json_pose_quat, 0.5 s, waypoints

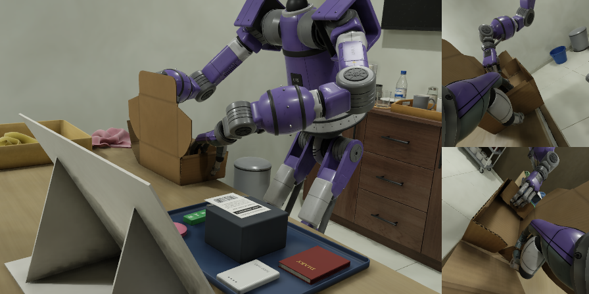R 528 -96 46, 29 -4 -96, 14 99 1, 0, tips 17 40 105, 19 54 108, 7 45 62, -10 43 56. L 471 119 38, 1 -23 -97, -4 97 -23, 50, tips 16 -26 124, 21 -91 125, 4 -92 125, -13 -89 121. Base. Camera 1157 1148 417, -56 -79 -25, -82 57 4
{"right": {"position": [0.528, -0.096, 0.046], "rotation": [0.146, 0.072, 0.987, -0.008], "gripper": 0.000, "thumb": [0.017, 0.040, 0.105], "index": [0.019, 0.054, 0.108], "middle": [0.007, 0.045, 0.062], "ring": [-0.010, 0.043, 0.056]}, "left": {"position": [0.471, 0.119, 0.038], "rotation": [0.003, -0.021, 0.993, -0.116], "gripper": 0.050, "thumb": [0.016, -0.026, 0.124], "index": [0.021, -0.091, 0.125], "middle": [0.004, -0.092, 0.125], "ring": [-0.013, -0.089, 0.121]}, "base": [0.000, 0.000, 0.000]}

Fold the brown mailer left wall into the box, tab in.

{"right": {"position": [0.529, -0.097, 0.045], "rotation": [0.141, 0.071, 0.987, -0.011], "thumb": [0.021, 0.062, 0.090], "index": [0.024, 0.033, 0.092], "ring": [-0.010, 0.043, 0.055]}, "left": {"position": [0.471, 0.121, 0.037], "rotation": [0.001, -0.022, 0.993, -0.118], "gripper": 0.040, "thumb": [0.016, -0.035, 0.122], "index": [0.021, -0.085, 0.126], "middle": [0.004, -0.089, 0.125], "ring": [-0.013, -0.088, 0.122]}}
